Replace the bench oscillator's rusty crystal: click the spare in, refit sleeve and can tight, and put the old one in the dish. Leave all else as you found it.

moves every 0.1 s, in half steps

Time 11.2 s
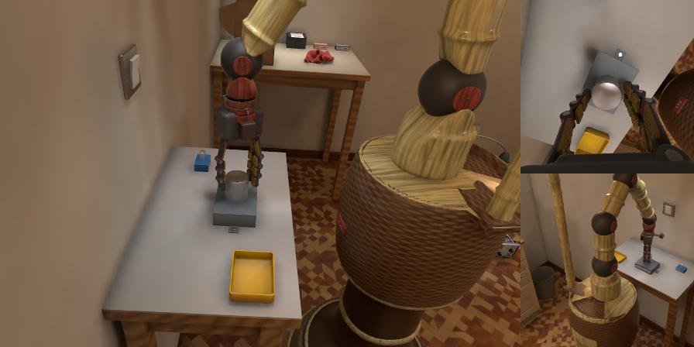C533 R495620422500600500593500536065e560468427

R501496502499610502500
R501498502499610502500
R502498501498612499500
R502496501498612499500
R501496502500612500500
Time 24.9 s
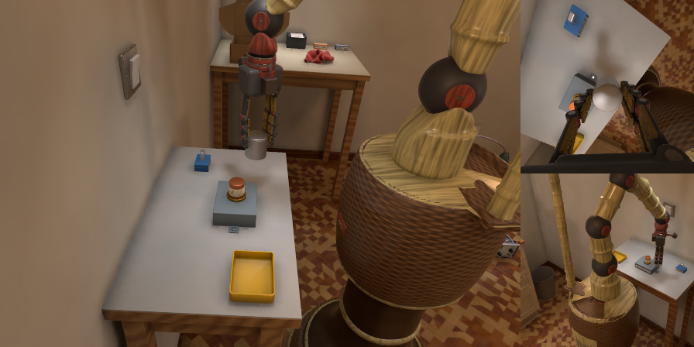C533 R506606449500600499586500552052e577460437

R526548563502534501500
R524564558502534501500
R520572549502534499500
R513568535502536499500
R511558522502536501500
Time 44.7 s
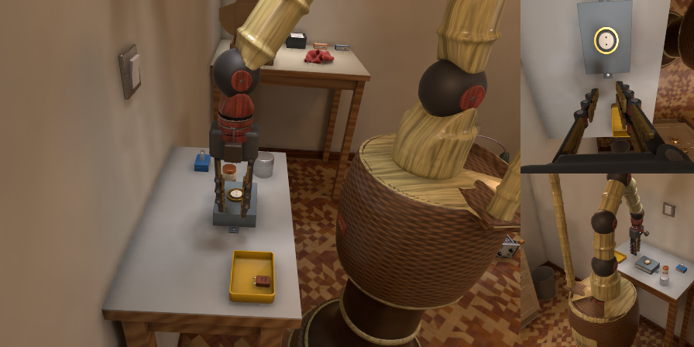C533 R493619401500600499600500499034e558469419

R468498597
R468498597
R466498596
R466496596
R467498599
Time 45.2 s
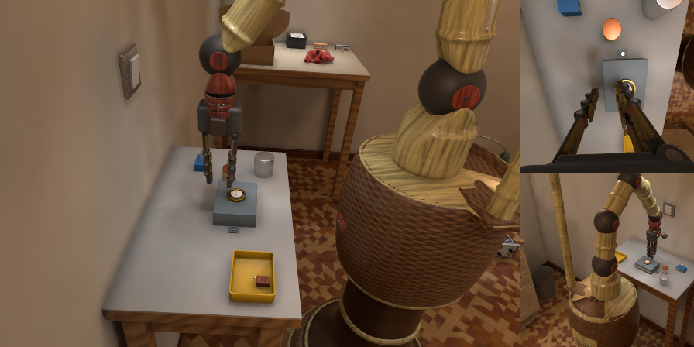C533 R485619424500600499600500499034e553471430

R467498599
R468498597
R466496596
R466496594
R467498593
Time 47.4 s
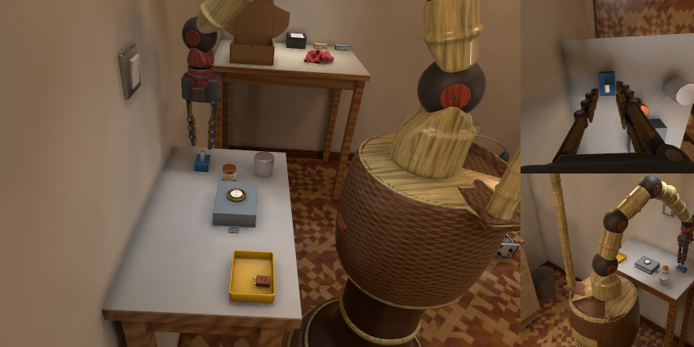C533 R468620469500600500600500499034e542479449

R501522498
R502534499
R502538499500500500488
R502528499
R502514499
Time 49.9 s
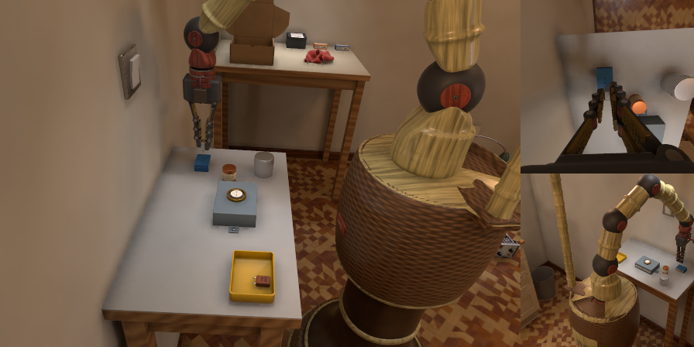C533 R470619465500600500600500499011e544478448

R541472434
R546486421
R547494417
R550498416
R550498416
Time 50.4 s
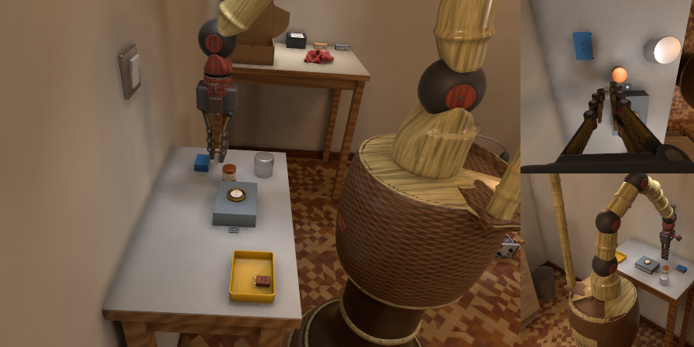C533 R482617444500600501600500499011e553471437

R550496416498498499500
R549496418
R547498426
R540500436
R527506455
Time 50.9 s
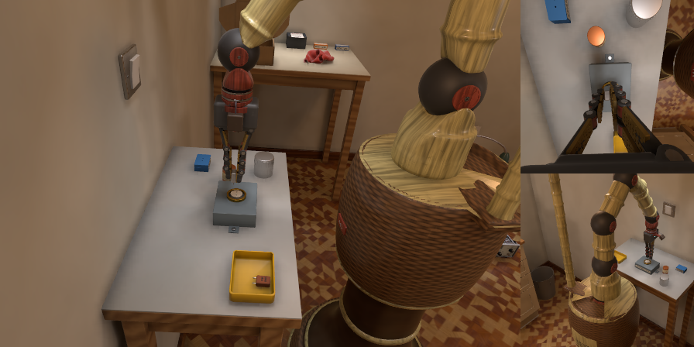C533 R494617424500600501600500500011e561467429

R517514474
R507514489
R502512499
hold
hold
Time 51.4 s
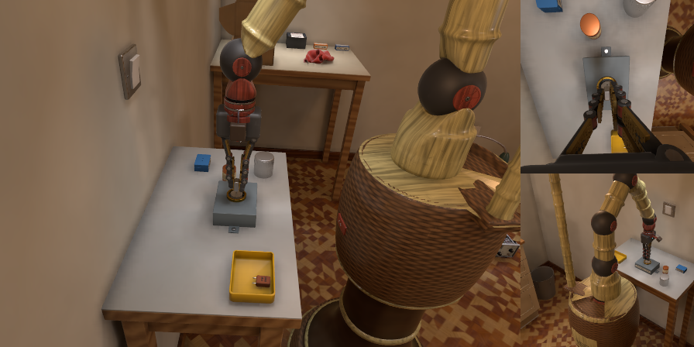C533 R495620421500600500600500500011e560468427

hold
hold
R501498502
R501498504
R502498507
R503496505
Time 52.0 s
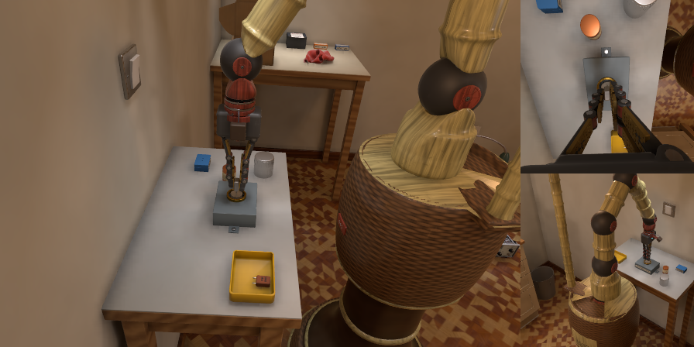C533 R495620422500600500600500500011e560468427

hold
hold
R502500501
R500504500
R502506501
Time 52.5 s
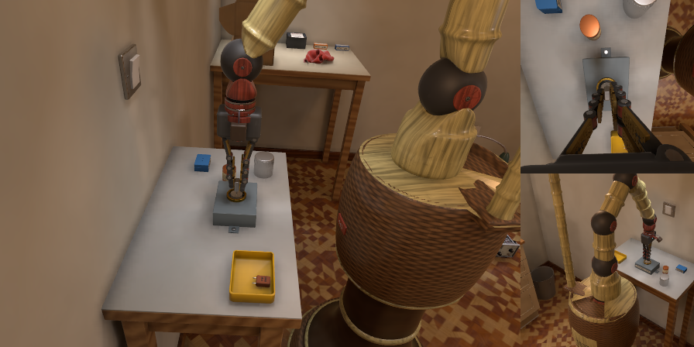C533 R495621422500600500600500500011e559469427

R501504502
R501504502
R501504502
hold
hold
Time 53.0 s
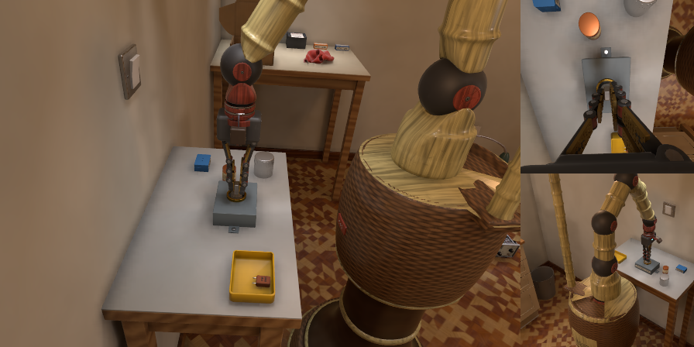C533 R495623422500600500600500500011e558469427

hold
R502504501
R502512501
R501514502
R501520502
R501524502
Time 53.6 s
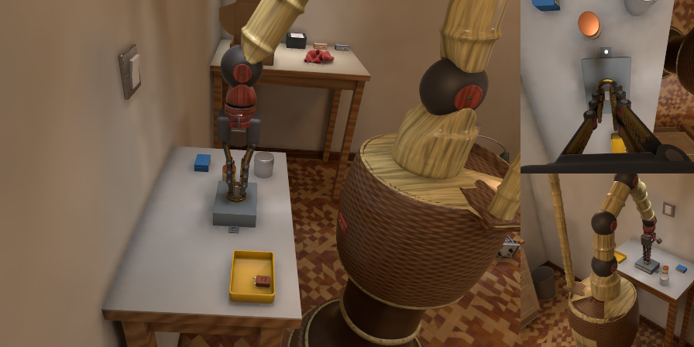C533 R495623422500600500600500500011e557470427

R501526502
R501528502
hold
hold
R501514502
R501502502
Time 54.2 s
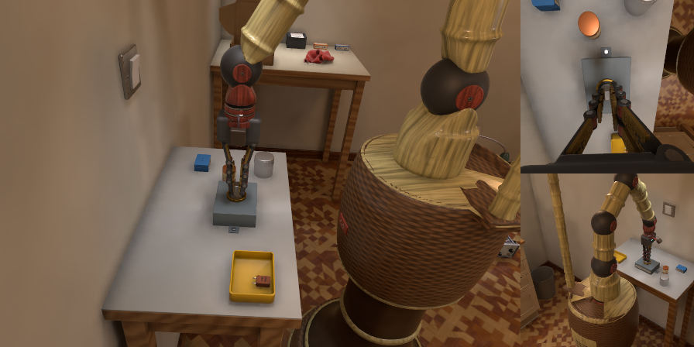C533 R495623422500600500600500500011e557470427

R501498502
R501494502
hold
hold
R501494502499500502514
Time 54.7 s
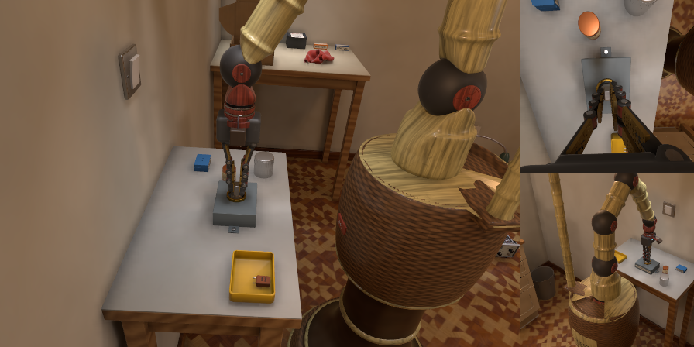C533 R495623422500600500600500500011e558470427

hold
hold
R501494502500500500500
hold
hold
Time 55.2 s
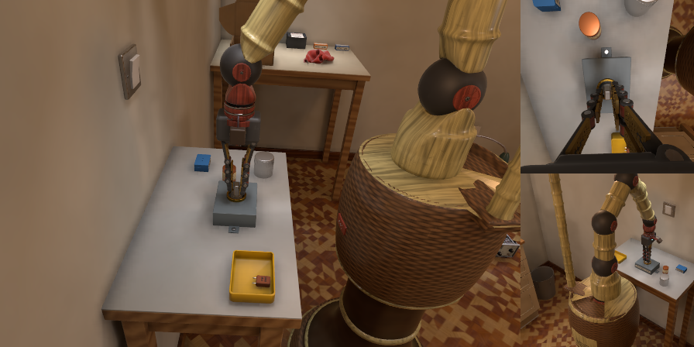C533 R495623422500600500600500500016e558470427

hold
hold
R502492501
R502484501
R502470501
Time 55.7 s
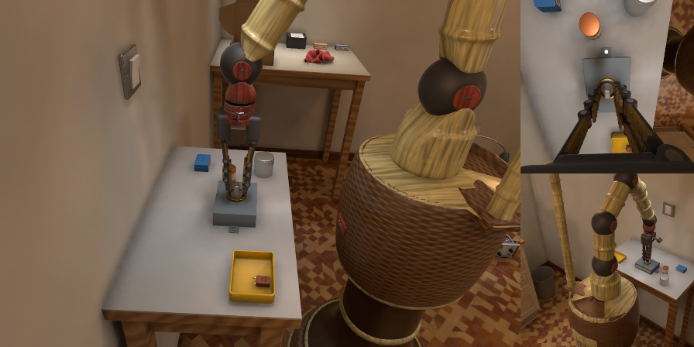C533 R495622422500600500600500500025e559469427

R503458503
R502456509500500500531
R499466520
R493480540
R488492561
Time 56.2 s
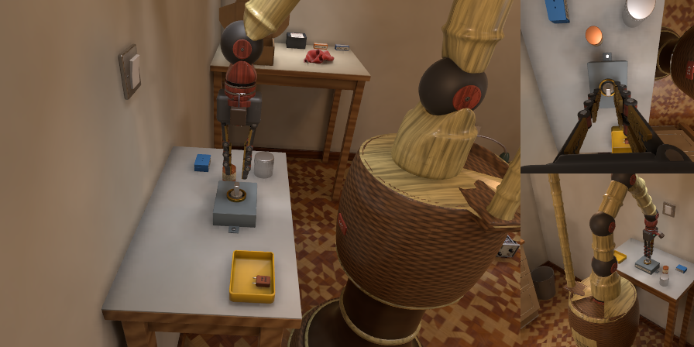C533 R494613426500600500600500500025e564465429

R485500577
R483506587
R483516585
R485528577
R490532559
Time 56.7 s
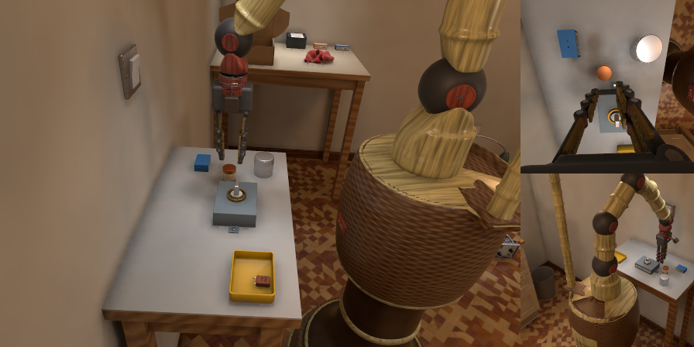C533 R489617447500600499600500500039e558469438

R496526538
R497514520
R500504506
hold
hold
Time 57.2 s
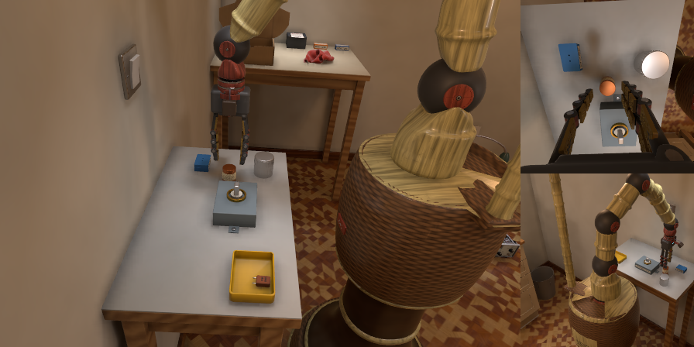C533 R488621453500600500600500500056e555471441

hold
hold
R502498499
hold
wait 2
R502512501
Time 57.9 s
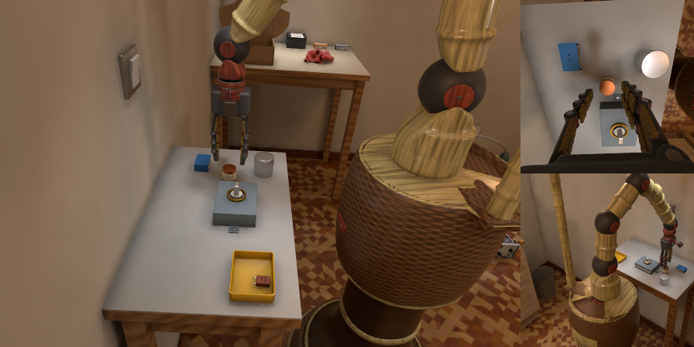C533 R488621452500600500600500500056e555471441

R502528501
R502542499
R502544499500500500490
R502534501
R502518501
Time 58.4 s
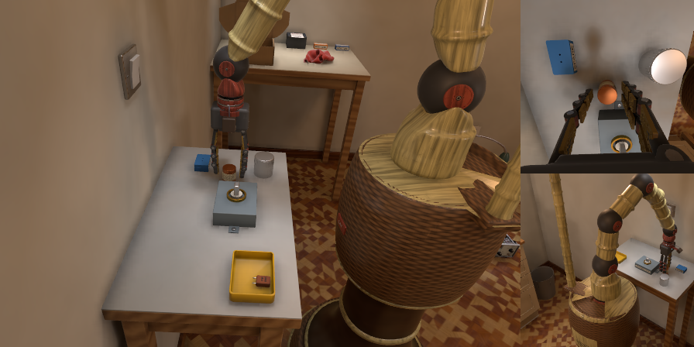C533 R488631452501600500600499500056e548476442

hold
hold
hold
R502498501500500500487
hold
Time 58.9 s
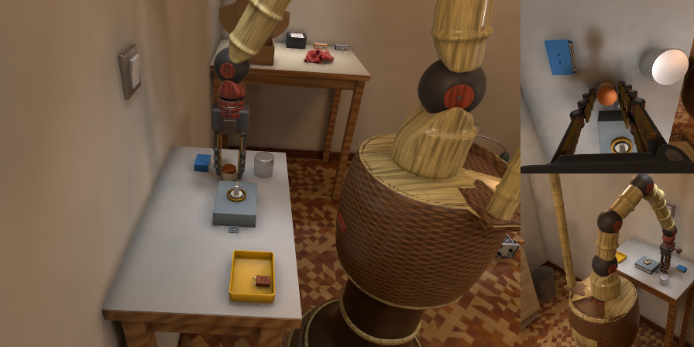C533 R489632452500600500600500500040e548477442

hold
hold
hold
R502496499500500500496
hold
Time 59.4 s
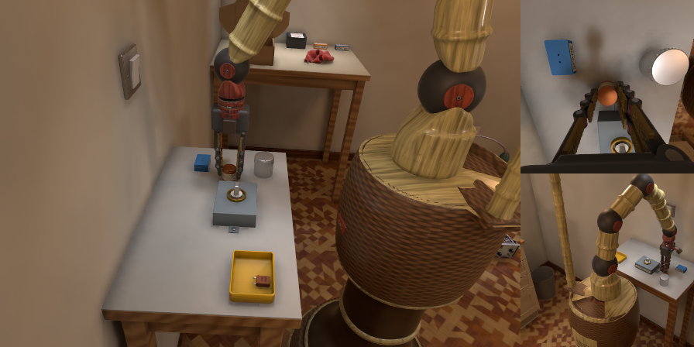C533 R489632452500600500600500500036e548477442

hold
hold
R502484501
R502468499
R505448491
R506432479
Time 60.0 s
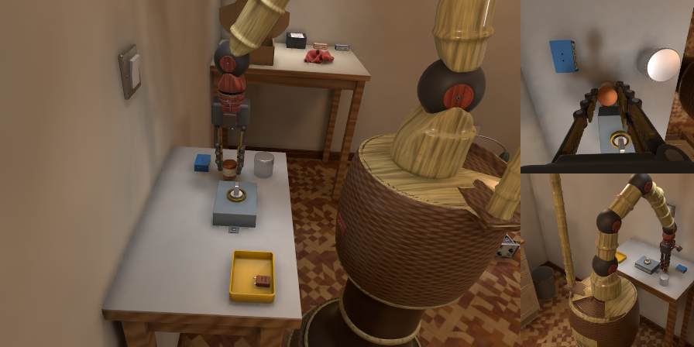C533 R489627451500600500600500500036e552474441

R510414463
R514412450
R515430438
R516456434
R514480433
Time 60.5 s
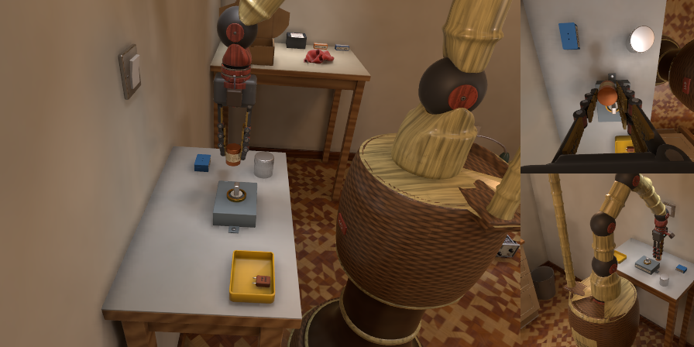C533 R492608438500600501600500500036e565464433

R515492436
R516498440
R514498448
R510508463
R505516481
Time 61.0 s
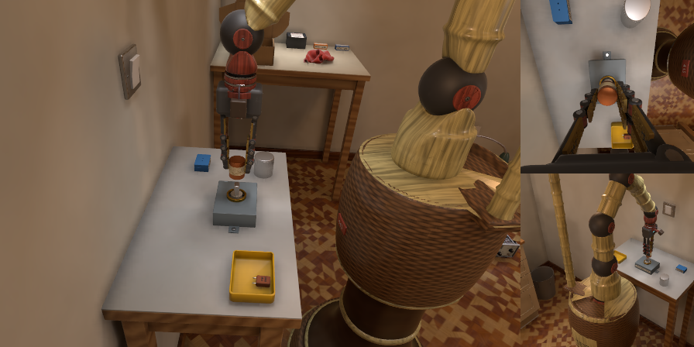C533 R495609423500600501600500500036e567464428

R504514493
hold
hold
hold
hold
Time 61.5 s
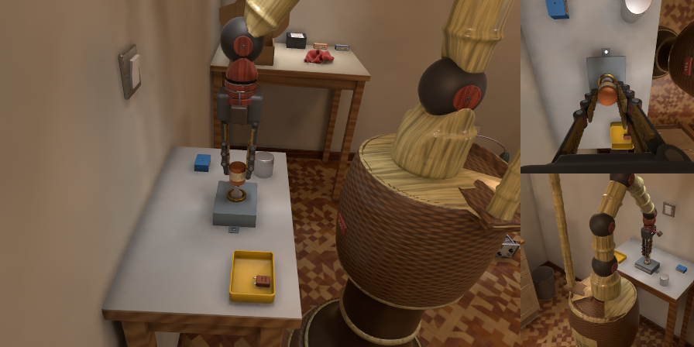C533 R495611422500600500600500500036e566464428

hold
R501496504
R501496504
hold
hold
R502506501
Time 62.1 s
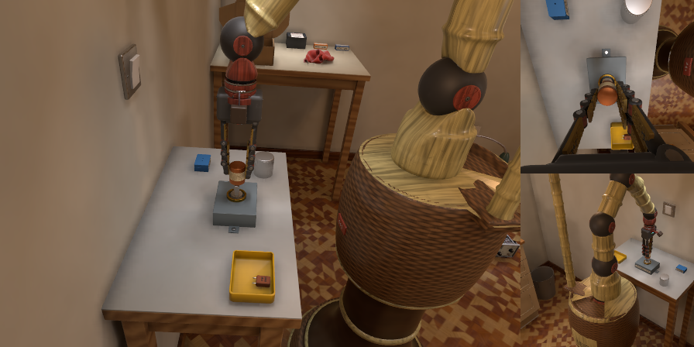C533 R495611422500600500600500500036e566464428

R502518501
R501534502
R501544502
R501536502
R501522502
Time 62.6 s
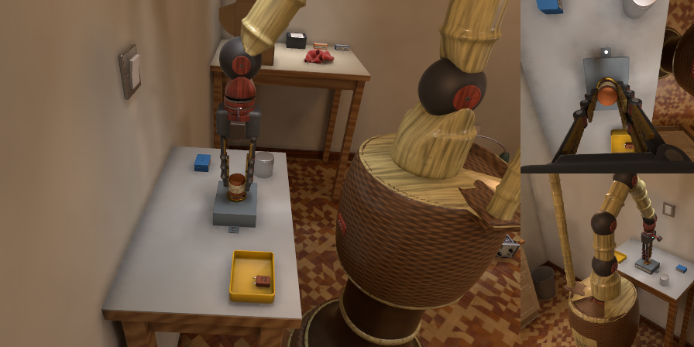C533 R495620422501600500600499500036e560468427

R502510501
R502506501
hold
hold
R501500502500500500512
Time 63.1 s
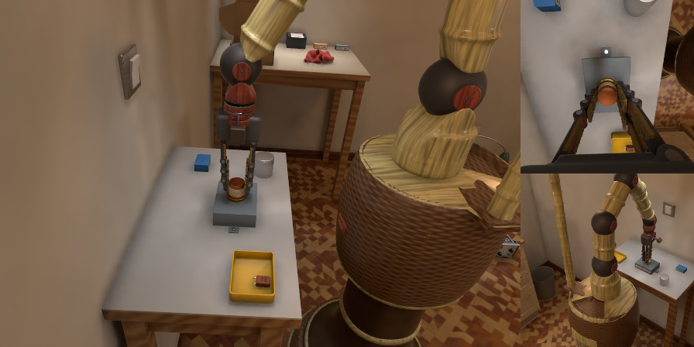C533 R495622422500600500600500500036e558469427

Re487496501
hold
hold
hold
hold
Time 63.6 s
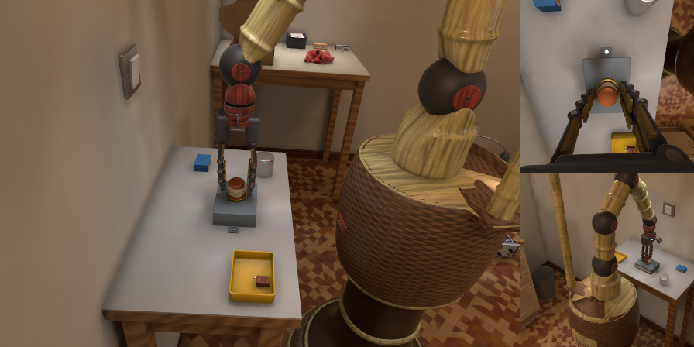C533 R495623422500600500600500500048e557469427

hold
hold
R501492502
R501482502
R504466501
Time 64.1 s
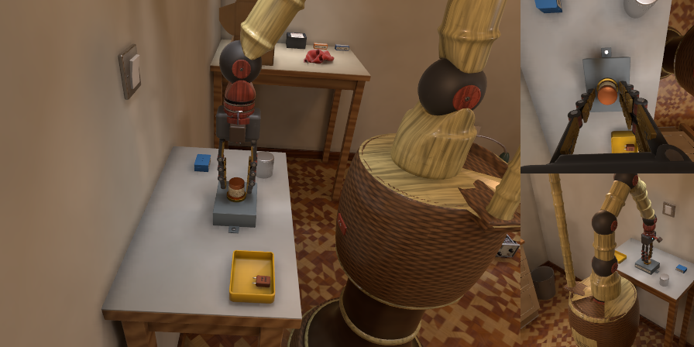C533 R495620422500600500600500500048e559469427

R504450501
R504448509499500502530
R509460521
R518476542
R526488565
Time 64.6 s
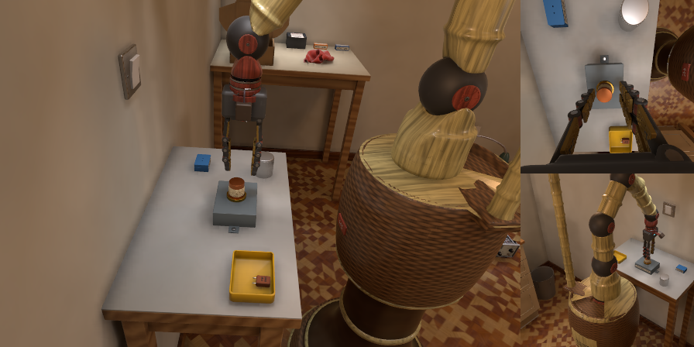C533 R498611428499600500600501500049e567463430

R532496581
R536498589
R539498593
R540498596
R540504590
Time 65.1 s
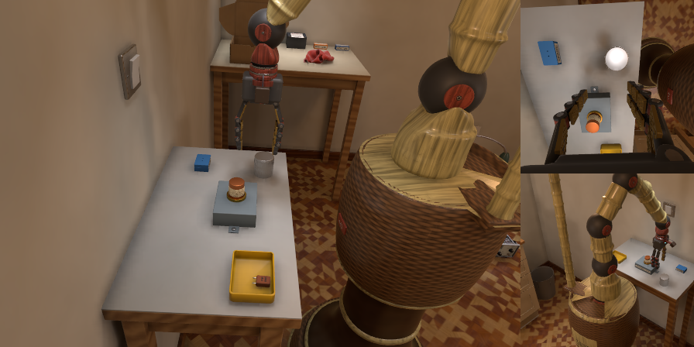C533 R506611450499600499600501500078e574462438

R534514580
R526526563
R518532542
R511526522
R506512508502500499500
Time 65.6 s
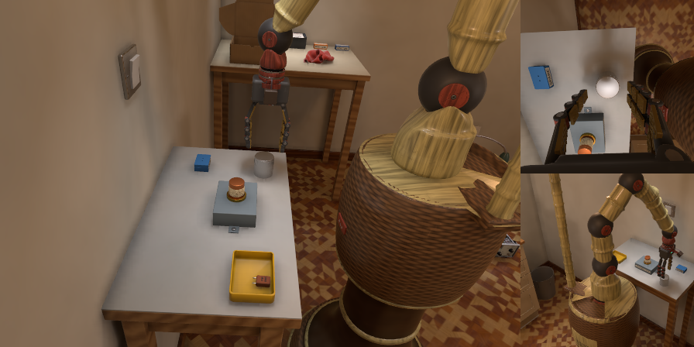C533 R512618464500600499600500500078e571464444

hold
R502496499
hold
hold
hold
R501498498
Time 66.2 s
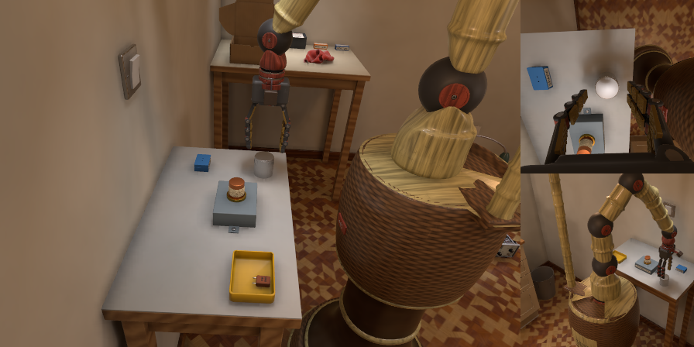C533 R512618464500600500600500500078e571464444

hold
hold
hold
R502512499
R502530499
R502546501
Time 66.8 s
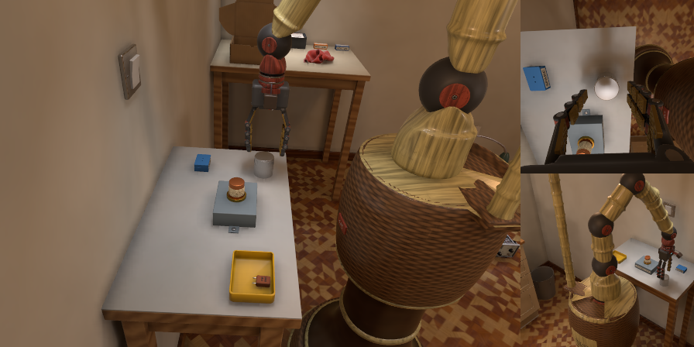C533 R512621464500600500600500500078e568466445

R502550501500502500486
R504538501
R502520501
R502506499
hold
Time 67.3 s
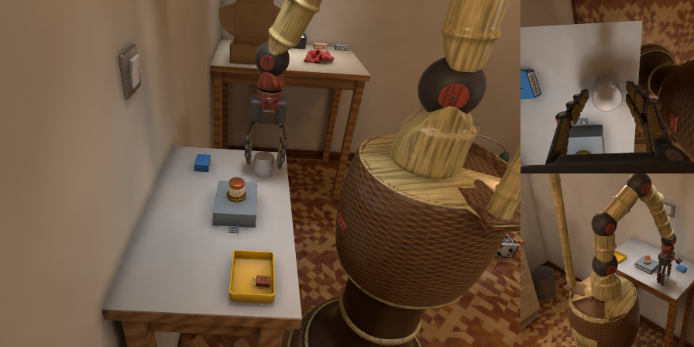C533 R512630464500600500600500499070e562470447

hold
R502496501500500500460
R502496501500500500460
R502498501500500500460
R502498499499500502460
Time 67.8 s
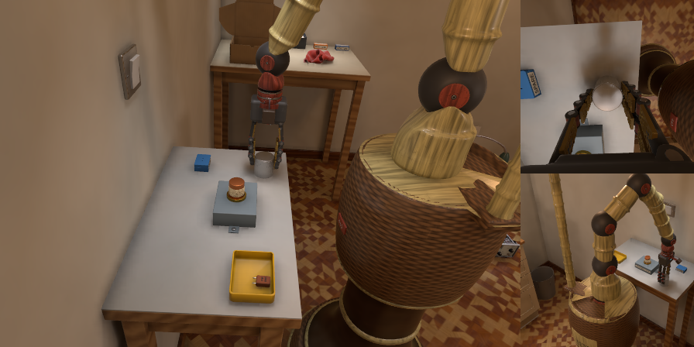C533 R512630464500600500600500499054e562470447

R502498499499500502490
R502498499500500500490
R502498501500498500490
hold
R502498501502500501500
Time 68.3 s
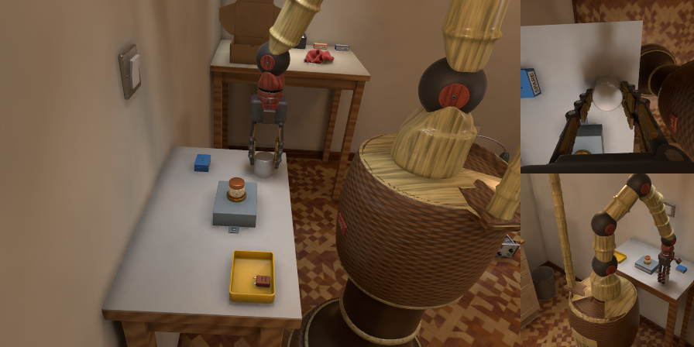C533 R512630464500600499600500500053e562470447

hold
hold
hold
hold
R502488499
R501476498500498500500
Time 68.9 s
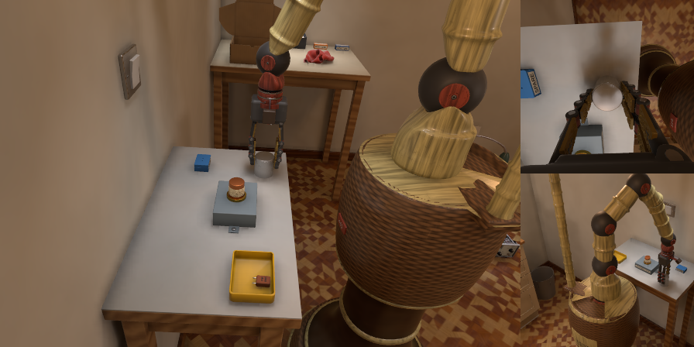C533 R512630464500600500600500499052e562470447

R497460489500490500500
R494446476500480500500
R485434457500474500500
R478428442500472500500
R473426431498474499500
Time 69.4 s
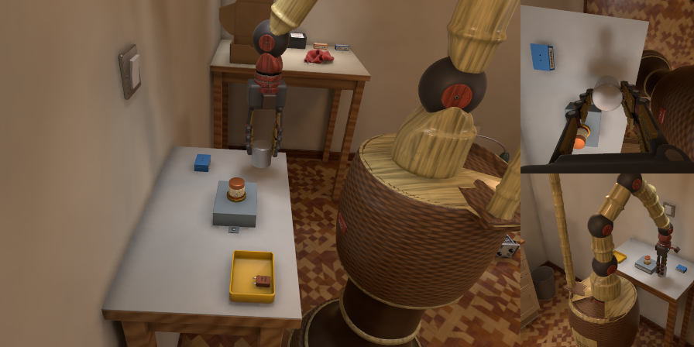C533 R509615456500600501598500517052e571463440

R472430426498474499500
R470446426498474499500
R471466424498474499500
R471484424498472499500
R472494426498472501500
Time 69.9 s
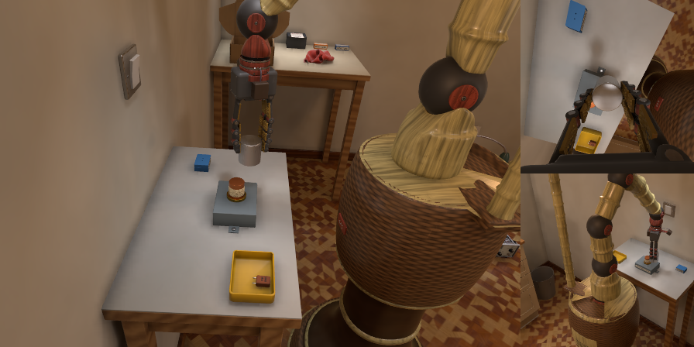C533 R501604435500600501591499541052e575460432

R475498433498474501500
R478500444498474501500
R484508460498474499500
R492516477498476499500
R498514491498484501500
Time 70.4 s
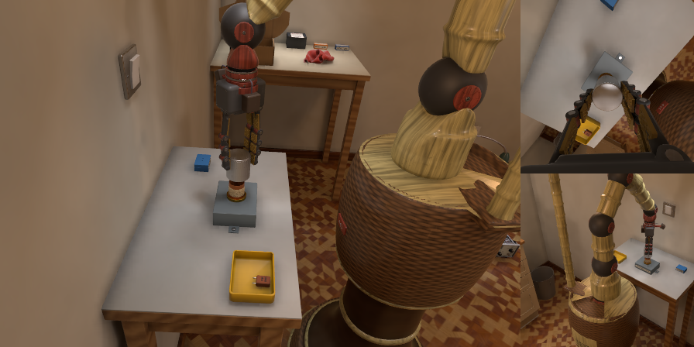C533 R495606422500600501579499562052e569462428

hold
R501496502
hold
hold
hold
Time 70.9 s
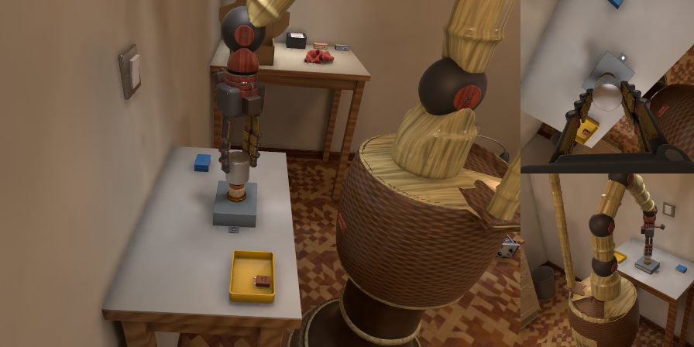C533 R495607422500600500577500564052e569462428

hold
hold
hold
R501508504
R501520504
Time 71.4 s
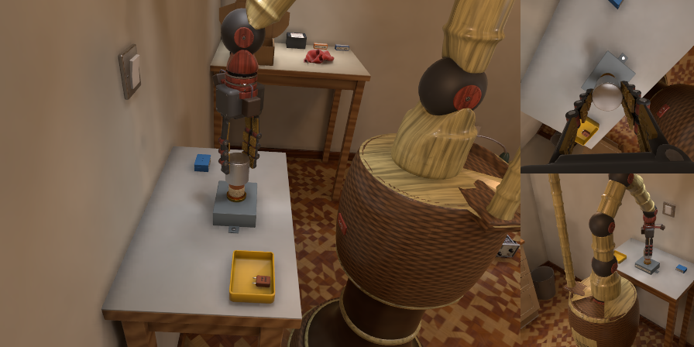C533 R495607422500600500577500564052e568463428

R501540502
R502550501
R504542501
R501524502500500500500
R503512503
